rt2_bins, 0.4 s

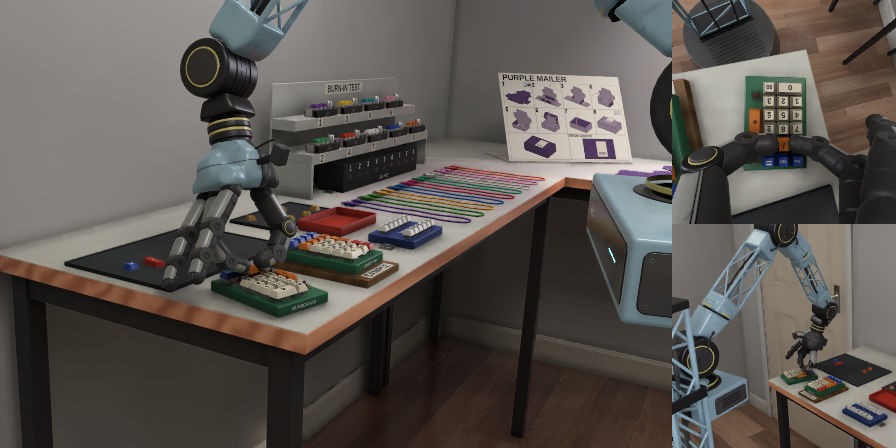R 607 -21 34, -28 26 -92, 53 84 7, 10, tips 0 -18 157, 30 110 168, 0 15 161, -30 110 168. Camera 286 900 340, 21 -95 -24, -97 -23 4

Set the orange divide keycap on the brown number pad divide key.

0 128 128 124 128 128 128 255 128 128 128 128 128 128 128 128 128 128 128 128
